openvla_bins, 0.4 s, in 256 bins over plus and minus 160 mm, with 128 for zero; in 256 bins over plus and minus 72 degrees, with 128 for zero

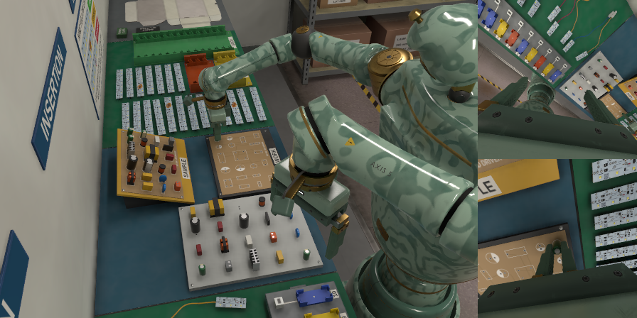R -71 -81 1428, 1 74 68, -20 -66 72, 15. L 107 114 720, 0 73 68, -66 -51 55, 110. Base. Camera 931, -1 -74 -68

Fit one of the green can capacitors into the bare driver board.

128 127 127 128 128 128 0 128 128 128 128 128 128 255 128 128 128
